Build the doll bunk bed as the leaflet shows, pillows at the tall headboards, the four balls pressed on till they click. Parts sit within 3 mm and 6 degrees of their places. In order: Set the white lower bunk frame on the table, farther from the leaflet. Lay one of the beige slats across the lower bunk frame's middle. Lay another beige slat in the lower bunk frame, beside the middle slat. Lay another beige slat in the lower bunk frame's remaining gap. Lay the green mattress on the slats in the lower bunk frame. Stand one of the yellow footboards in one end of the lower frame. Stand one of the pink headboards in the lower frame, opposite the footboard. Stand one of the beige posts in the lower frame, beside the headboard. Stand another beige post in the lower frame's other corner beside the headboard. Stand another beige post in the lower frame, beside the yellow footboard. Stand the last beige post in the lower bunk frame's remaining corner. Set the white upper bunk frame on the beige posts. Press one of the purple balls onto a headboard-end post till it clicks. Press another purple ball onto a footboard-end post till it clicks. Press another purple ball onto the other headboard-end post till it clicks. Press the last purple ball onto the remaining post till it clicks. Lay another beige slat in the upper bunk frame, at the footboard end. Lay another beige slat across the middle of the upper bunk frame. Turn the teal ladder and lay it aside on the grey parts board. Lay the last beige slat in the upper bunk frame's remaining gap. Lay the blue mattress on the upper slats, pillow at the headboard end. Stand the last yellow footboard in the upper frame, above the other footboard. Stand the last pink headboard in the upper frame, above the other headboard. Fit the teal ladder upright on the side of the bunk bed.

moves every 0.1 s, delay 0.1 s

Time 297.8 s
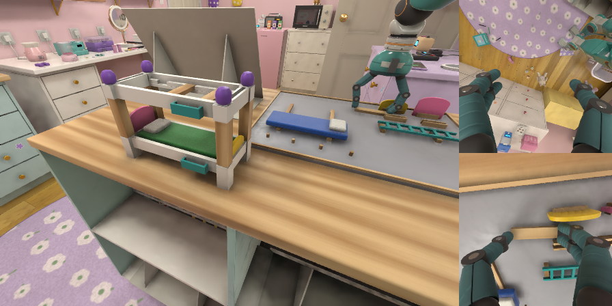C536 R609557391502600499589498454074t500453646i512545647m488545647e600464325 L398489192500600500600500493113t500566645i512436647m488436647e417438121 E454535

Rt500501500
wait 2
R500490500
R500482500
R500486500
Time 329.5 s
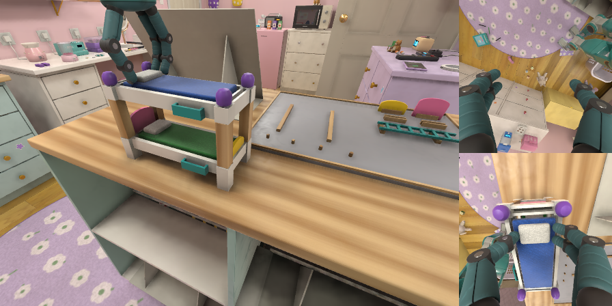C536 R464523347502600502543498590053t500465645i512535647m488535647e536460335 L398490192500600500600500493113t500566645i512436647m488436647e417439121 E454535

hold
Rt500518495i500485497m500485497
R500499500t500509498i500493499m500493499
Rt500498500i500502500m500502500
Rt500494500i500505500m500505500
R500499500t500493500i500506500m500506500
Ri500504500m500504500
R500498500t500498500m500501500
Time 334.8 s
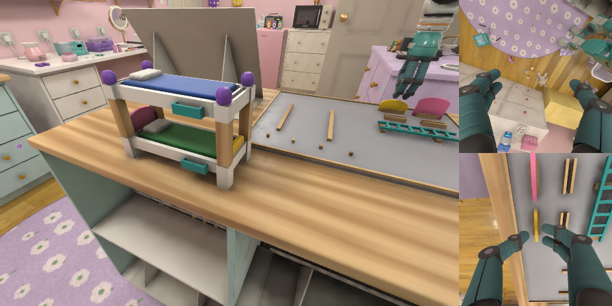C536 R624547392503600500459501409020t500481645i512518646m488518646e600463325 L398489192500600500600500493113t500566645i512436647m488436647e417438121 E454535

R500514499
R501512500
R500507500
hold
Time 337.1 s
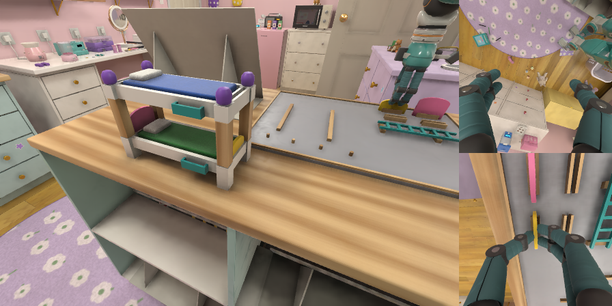C536 R624552392503600499459500409001t500491645i512509646m488509646e599468326 L398489192500600500600500493113t500566645i512436647m488436647e417438121 E454535

R494455497499496500500
R487445493498492500500
R478444487498489500500
R470450483497488500500
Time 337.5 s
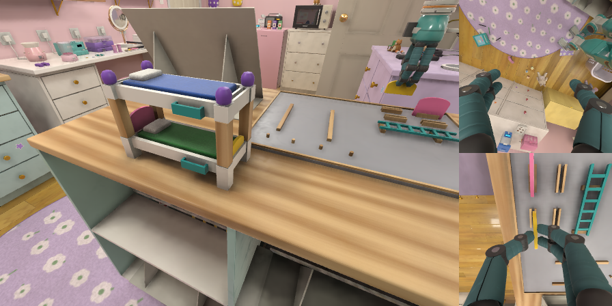C536 R621535390503600498465499406001t500491645i512509646m488509646e603454322 L398489192500600500600500493113t500566645i512436647m488436647e417438121 E454535

R464458481497487500500
R465470481497487500500
R477483488497491500500
hold
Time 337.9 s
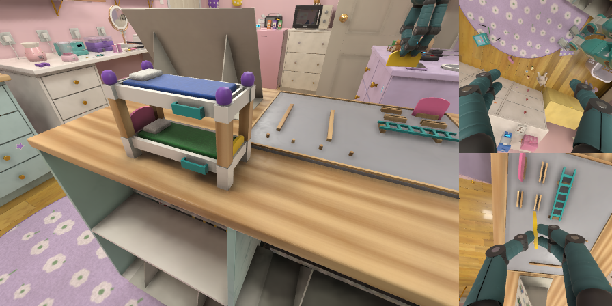C536 R607517383504600495483496402001t500491645i512509646m488509646e610442313 L398489192500600500600500493113t500566645i512436647m488436647e417438121 E454535

R499500500
hold
R497499498500499501500
R482494490499494500500
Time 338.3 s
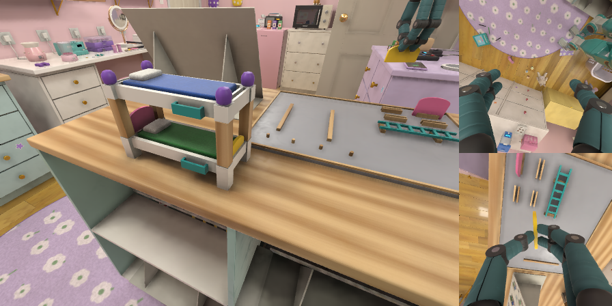C536 R605516382504600493486494401001t500491645i512509646m488509646e610442313 L398489192500600500600500493113t500566645i512436647m488436647e417438121 E454535

R465487482498488500500
R453485476497484499500
R449487473496482499500
R448491472495481499500
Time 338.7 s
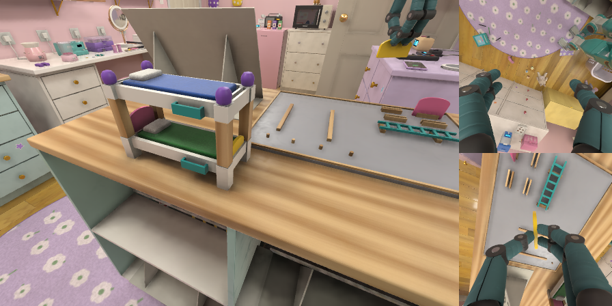C536 R592511375506600492501492400001t500491645i512509646m488509646e612440310 L398489192500600500600500493113t500566645i512436647m488436647e417438121 E454535

R447494472496481499500
R447496472496482498500
R447498472496482498500
R446499472496481498500
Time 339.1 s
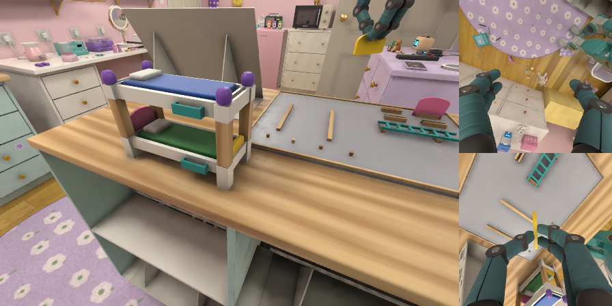C536 R569508363511599488528486405001t500491645i512509646m488509646e609440312 L398489192500600500600500493113t500566645i512436647m488436647e417438121 E454535

R446500472496481498500
R446500472497481498500e472509523
R446500472497481497500e466507524
R446499472497482497500
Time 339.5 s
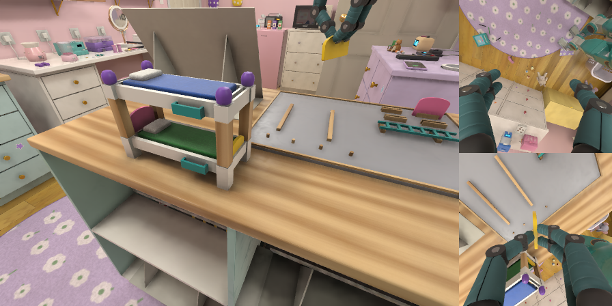C536 R546508351518598487553480418001t500491645i512509646m488509646e600444321 L398489192500600500600500493113t500566645i512436647m488436647e417438121 E454535

R447500472497482497500
R447500471498481497500
R447501472498481497500
R448504473498482497500
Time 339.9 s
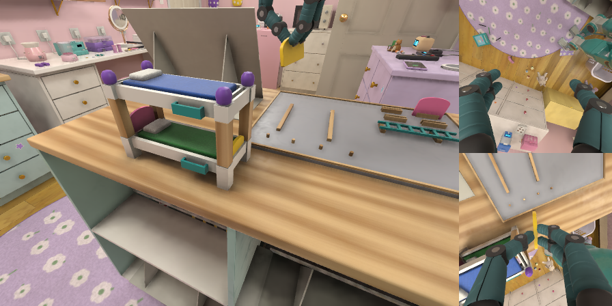C536 R522508339526596490573474436001t500491645i512509646m488509646e581448332 L398489192500600500600500493113t500566645i512436647m488436647e417438121 E454535

R451508475498484497500
R467515482499489498500
R483519491500493499500e478507502
R494514497
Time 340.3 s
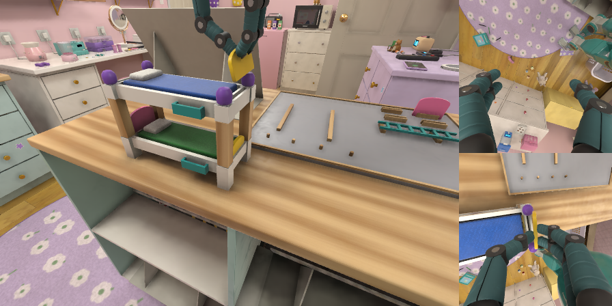C536 R503512329532595494584469455001t500491645i512509646m488509646e559453337 L398489192500600500600500493113t500566645i512436647m488436647e418438121 E454535

hold
hold
hold
hold
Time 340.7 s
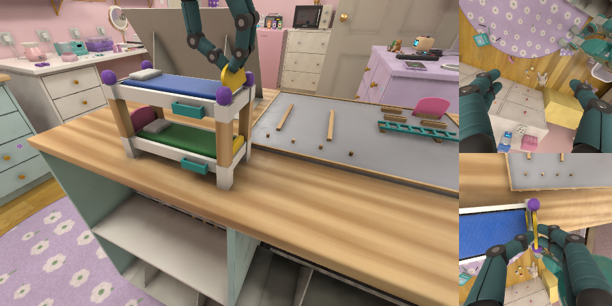C536 R501515328532595495585469458001t500491645i512509646m488509646e557454337 L398489192500600500600500493113t500566645i512436647m488436647e417438121 E454535

R500501501498500498500
R500503501496500497500
R500504501496500498500
R500503501
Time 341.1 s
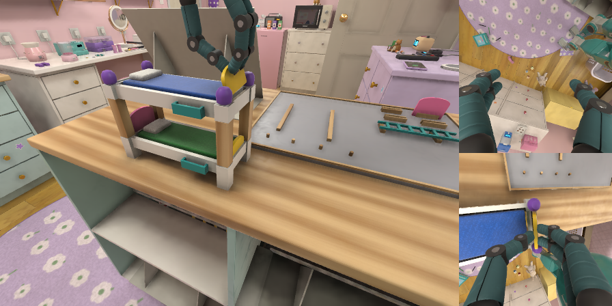C536 R501516328535593492584465459001t500491645i512509646m488509646e556455337 L398489192500600500600500493113t500566645i512436647m488436647e417438121 E454535

R499502501500500499500
R498501501501500500500
R500500500502500504500
R503500498504500509500
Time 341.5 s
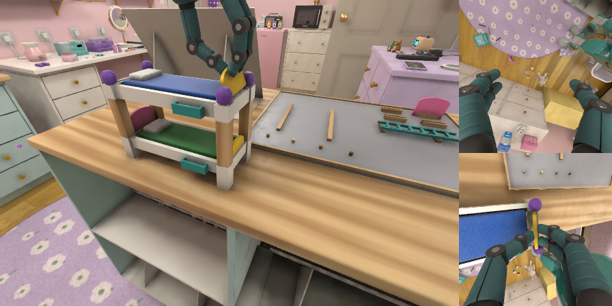C536 R501517329534594492584465459001t500491645i512509646m488509646e555455337 L398489192500600500600500493113t500566645i512436647m488436647e417438121 E454535

R505501498505499511500
R505501498505499510500
R503500497503499509500
R502500497501499508500
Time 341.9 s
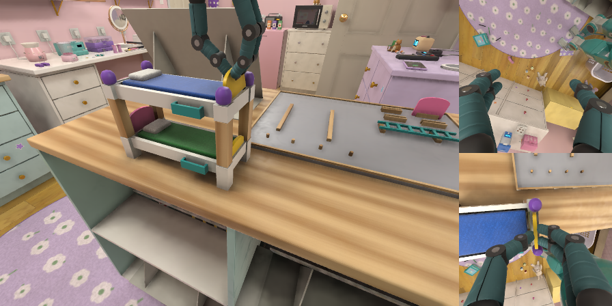C536 R502517328520598499589481458001t500491645i512509646m488509646e563454337 L398489192500600500600500493113t500566645i512436647m488436647e417438121 E454535

R503502499498500508500
R504504501496500509500
R503504501497500506500
Rt500511496m500490496
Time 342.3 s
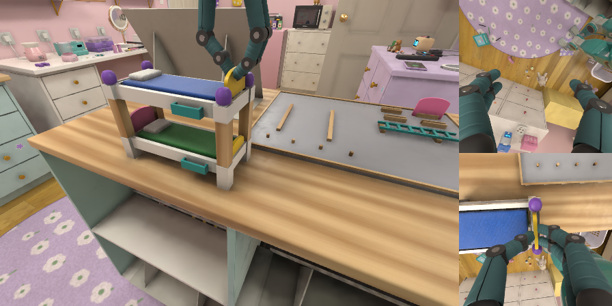C536 R503517328508600497591491459001t500492644i512509646m488509646e572453335 L398489192500600500600500493113t500566645i512436647m488436647e417438121 E454535

hold
hold
R501498500
R500493500500500498500
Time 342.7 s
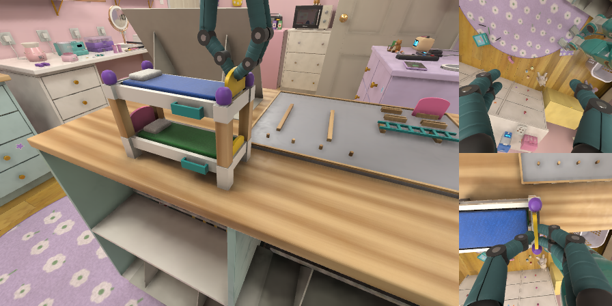C536 R503517328508600496591492459001t500491645i512509646m488509646e573453335 L398489192500600500600500493113t500566645i512436647m488436647e417438121 E454535

R498493500500500496500
R497497500500500493500
R497500500500501491500
R496500500501501490500
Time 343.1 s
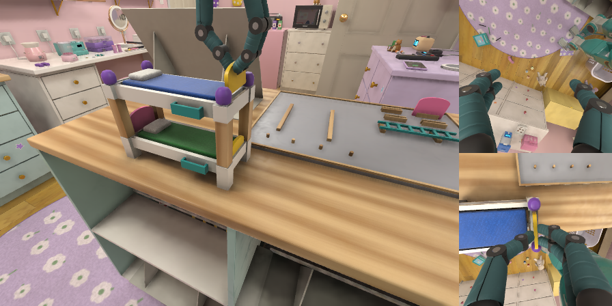C536 R503515328513599496590486459001t500491645i512509646m488509646e570453336 L398489192500600500600500493113t500566645i512436647m488436647e417438121 E454535

R496500500501501491500
R497500500501500491500
R497500500501500491500
R496501500500501491500
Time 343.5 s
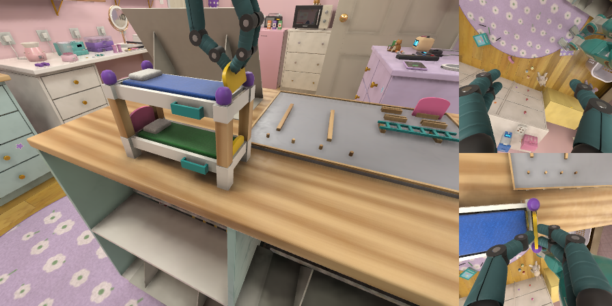C536 R502515328529596497586473458001t500491645i512509646m488509646e560454337 L398489192500600500600500493113t500566645i512436647m488436647e417438121 E454535

R497501500500501491500e480498499
R497501500501500492500
R498500500501500495500
hold
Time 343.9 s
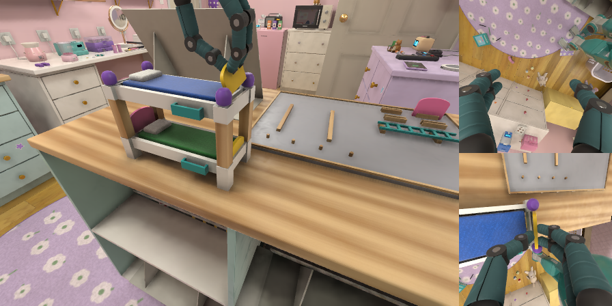C536 R500515328540592497582463457001t500491645i512509646m488509646e552454337 L398490192500600500600500493113t500566645i512436647m488436647e417438121 E454535

hold
hold
R500502501497501503500e505493499
R501504501495502505500e510490499
R502503501496502504500e508494500
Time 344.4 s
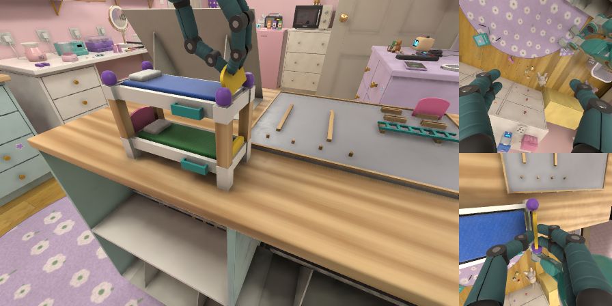C536 R501516328539592496582463457001t500491645i512509646m488509646e552453336 L398490192500600500600500493113t500566645i512436647m488436647e417438121 E454535

R501504500
R498502501
R497500501
R500500500502499504500
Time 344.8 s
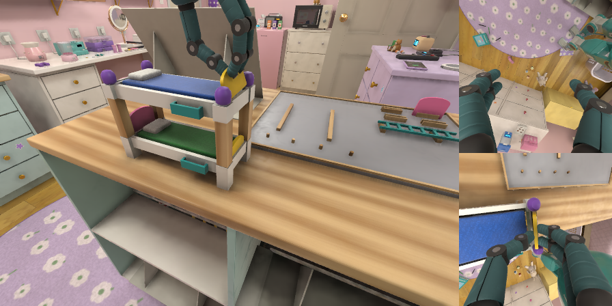C536 R501517328536593492583464457001t500491645i512509646m488509646e553451336 L398489192500600500600500493113t500566645i512436647m488436647e417438121 E454535

R503501498504499509500
R505501497505499511500
R505501497505499510500
R504500497503499509500
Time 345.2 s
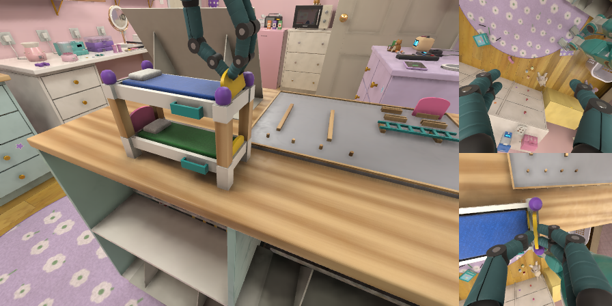C536 R501517328526596497586475456001t500491645i512509646m488509646e559450336 L398489192500600500600500493113t500566645i512436647m488436647e417438121 E454535

R503501497501499508500
R503502500499500508500
R504502501496500509500
R503501501
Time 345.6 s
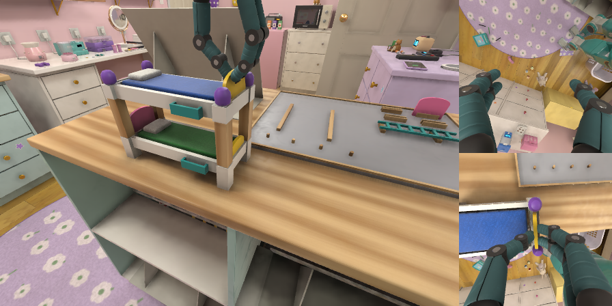C536 R502518327514599500589487457001t500491645i512509646m488509646e568450335 L398489192500600500600500493113t500566645i512436647m488436647e417438121 E454535

R501501501499500502500
hold
hold
R502503500500500504500
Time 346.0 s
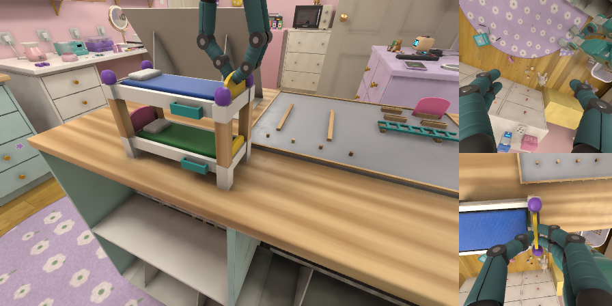C536 R503518327508600497590491457001t500491645i512509646m488509646e572450335 L398489192500600500600500493113t500566645i512436647m488436647e417438121 E454535

R503507501501500508500
R503507501501500506500
R501505500
hold
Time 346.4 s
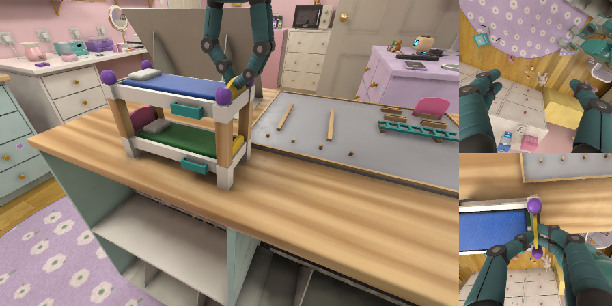C536 R504520328501600498590498457001t500491645i512509646m488509646e576450334 L398489192500600500600500493113t500566645i512436647m488436647e417438121 E454535

hold
hold
hold
Rt500506497i500496499m500495498
R500500500t500501500i500499500m500499500
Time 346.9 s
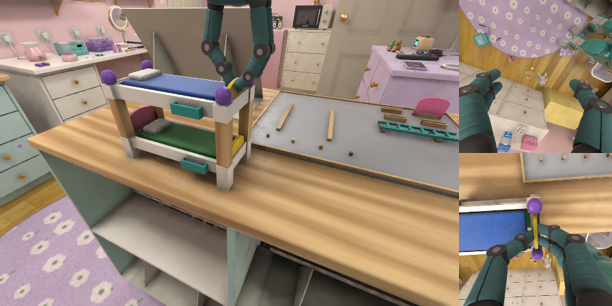C536 R504521327501600498590498457001t500491645i512509646m488509646e577450334 L398489192500600500600500493113t500566645i512436647m488436647e417438121 E454535

Rt500498500i500501500m500501500
Rt500497500i500503500m500503500
Rt500496500i500504500m500504500
Rt500494500i500506500m500505500
Ri500503500
Ri500502500
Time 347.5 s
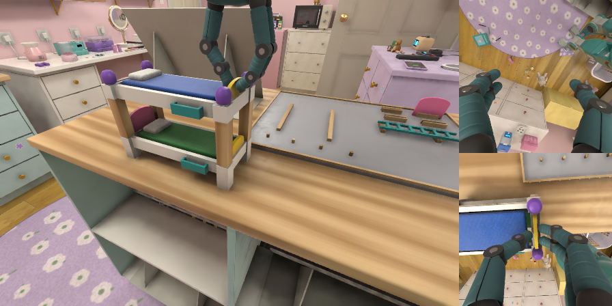C536 R504521327501600498590498457009t500487646i512513646m488513647e577450334 L398489192500600500600500493113t500566645i512436647m488436647e417438121 E454535

hold
hold
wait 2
R501488501500501500500t500498500i500502500m500502500
R506477503500502500500
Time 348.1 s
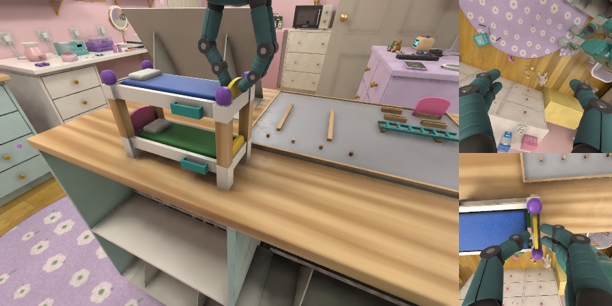C536 R504520327501600498590498457016t500483646i512516646m488516647e577450334 L398489192500600500600500493113t500566645i512436647m488436647e417438121 E454535

R525480510500508500500i500502500
R544491517500514500500
R555497521500517500500
R556499522500517500500
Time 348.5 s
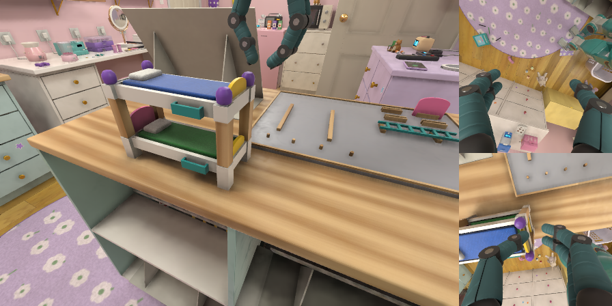C536 R517513333501600498583498444020t500481646i512518646m488518647e588446329 L398489192500600500600500493113t500566645i512436647m488436647e418438121 E454535

R555500522500517500500
R555500523501518500500
R557500523501518499500
R557501522500518499500
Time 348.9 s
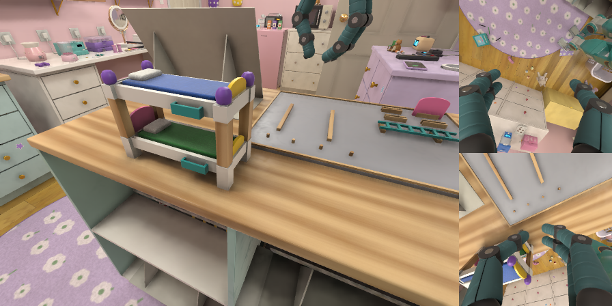C536 R542513343500600499565499424020t500481646i512518646m488518647e607441315 L398489192500600500600500493113t500566645i512436647m488436647e418438121 E454535

R556501523500518500500
R556500524501517500500
R556500523501517499500e514495479
R556500523500518499500e511498484
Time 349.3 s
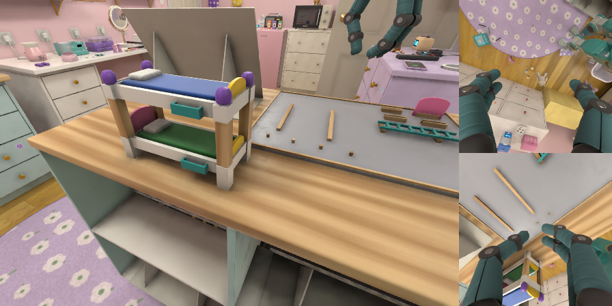C536 R566513352500600499543499410020t500481646i512518646m488518647e617436302 L398489192500600500600500493113t500566645i512436647m488436647e417438121 E454535

R556500524500518499500e508498488
R556501523501517499500
R556501523501518499500
R556501523500518499500
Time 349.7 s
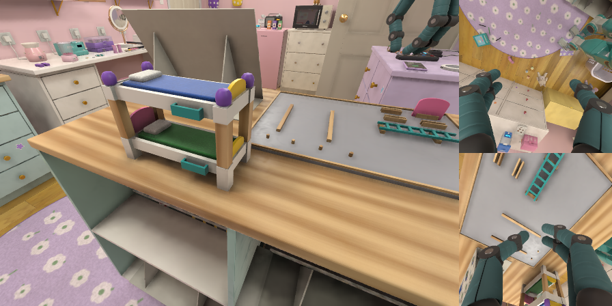C536 R591514362501600499518499402020t500481646i512518646m488518647e620436297 L398490192500600500600500493113t500566645i512436647m488436647e417439121 E454535

R556502523500517499500
R556505523501517499500
R555509523501517499500
R555514523500517499500
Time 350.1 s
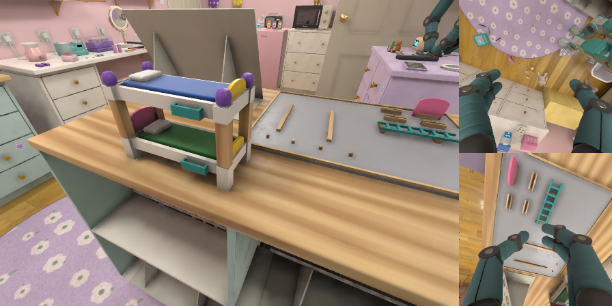C536 R616515371501600499491499400020t500481646i512518646m488518647e619436299 L398490192500600500600500493113t500566645i512436647m488436647e417439121 E454535

R553523522500517499500
R548531520500516499500
R538537516501513499500
R528542513501510498500
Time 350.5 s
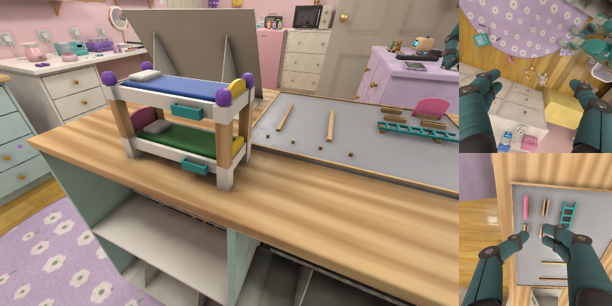C536 R637526380501600498468498405020t500481646i512518646m488518647e612445312 L398490192500600500600500493113t500566645i512436647m488436647e417439121 E454535

R517540508501507498500
R508535504501504499500
R504521501
R501509500500501500500
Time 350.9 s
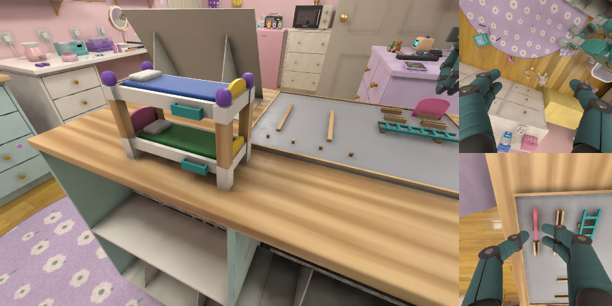C536 R644542382502600498460500409020t500481646i512518646m488518647e605460322 L398490192500600500600500493113t500566645i512436647m488436647e417439121 E454535

hold
R499500501
hold
hold
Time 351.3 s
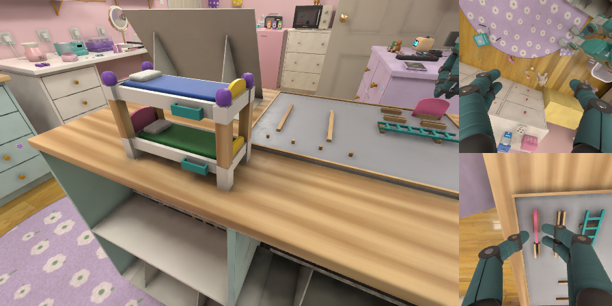C536 R644542383502600498459500409020t500481646i512518646m488518647e605463322 L398490192500600500600500493113t500566645i512436647m488436647e417439121 E454535

R499508500
R498515500
R499517500
R500514500
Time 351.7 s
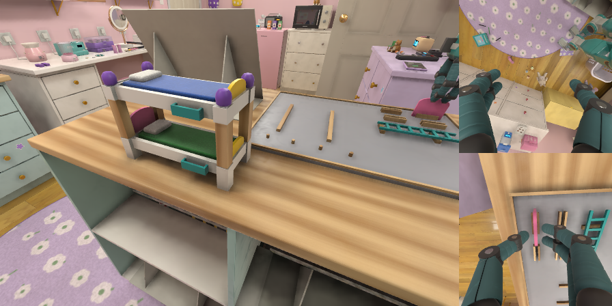C536 R643546382502600498459499409020t500481646i512518646m488518647e604465323 L398490192500600500600500493113t500566645i512436647m488436647e417439121 E454535

R500509500
hold
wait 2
Rt500506500i500495500m500495500
hold
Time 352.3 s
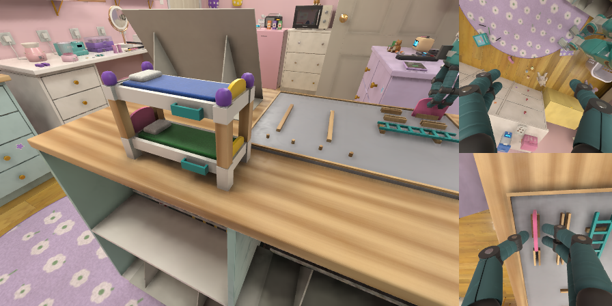C536 R643550382502600498459500409020t500481646i512518646m488518647e604468323 L398490192500600500600500493113t500566645i512436647m488436647e417439121 E454535

Rt500506500i500495500m500495500
Rt500506500i500495500m500494500
Rt500506500i500495500m500495500
Rt500506500i500495500m500494500
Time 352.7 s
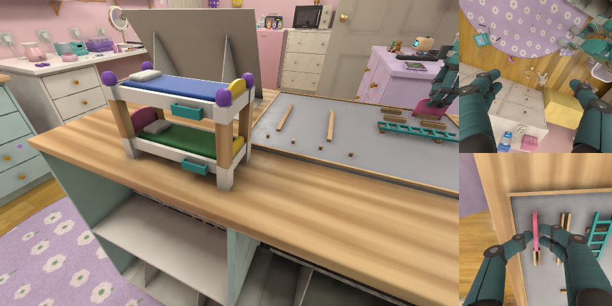C536 R643550382502600498459500409007t500488646i512512647m488512647e604468323 L398490192500600500600500493113t500566645i512436647m488436647e417439121 E454535

Rt500501500i500499500m500499500
Rt500506497i500496498m500495498
Rt500511494i500493496m500492495
Rt500514493i500490496m500489495
